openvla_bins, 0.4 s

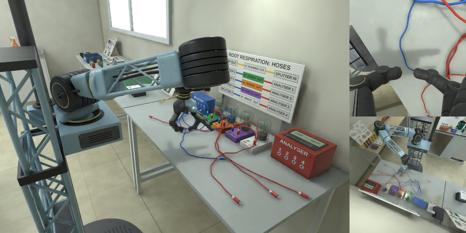R 57 70 1119, 6 90 43, 99 -9 7, 22, tips 0 -24 158, 30 125 157, 0 22 160, -30 125 157. Base. Camera 659, 0 -90 -43

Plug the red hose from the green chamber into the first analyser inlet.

191 144 70 125 115 120 37 128 128 128 128 128 128 128 128 128 128 128 128 128 128 128
